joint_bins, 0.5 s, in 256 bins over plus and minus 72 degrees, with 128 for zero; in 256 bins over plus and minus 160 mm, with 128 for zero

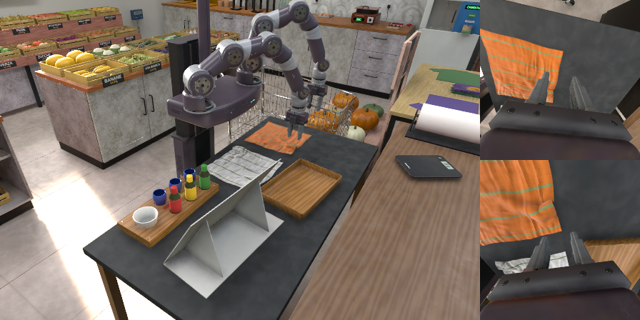R joints -55 54 15 79 0 32 145, 327 194 108, 0 0 -100, 100 1 0, 42. L joints 39 17 39 98 0 26 -129, 325 408 182, -2 -2 -100, 100 1 -2, 42. Torso joints 824. Base. Camera 857 -1102 836, -46 71 -54, 83 56 2

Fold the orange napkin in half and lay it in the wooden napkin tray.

128 129 128 127 128 127 128 113 129 148 135 117 128 113 127 114 128 128 128 128
